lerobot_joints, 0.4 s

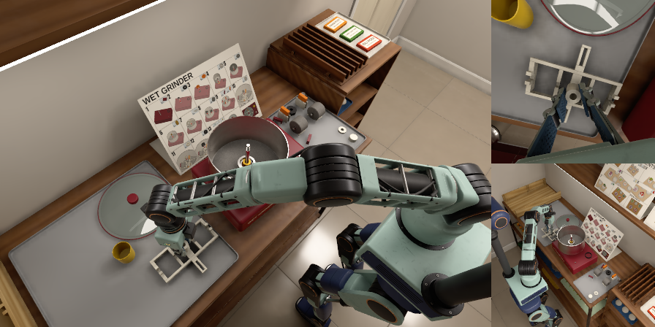R joints -55 63 -13 64 15 56 7, 456 470 56, -1 -1 -100, 54 -84 0, 27. Torso joints 399. Base. Camera 158 552 926, 37 -40 -84, -69 -72 4
{"j1.pos": -54.6, "j2.pos": 62.7, "j3.pos": -13.4, "j4.pos": 63.9, "j5.pos": 14.8, "j6.pos": 55.8, "j7.pos": 6.7, "grip.pos": 19, "t1.pos": 398.8, "forward.pos": 0.0, "left.pos": 0.0, "turn_left.pos": 0.0}

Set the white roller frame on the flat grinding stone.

{"j1.pos": -54.7, "j2.pos": 60.9, "j3.pos": -13.6, "j4.pos": 64.2, "j5.pos": 14.5, "j6.pos": 57.2, "j7.pos": 6.8, "grip.pos": 11, "t1.pos": 398.8, "forward.pos": 0.0, "left.pos": 0.2, "turn_left.pos": 0.0}
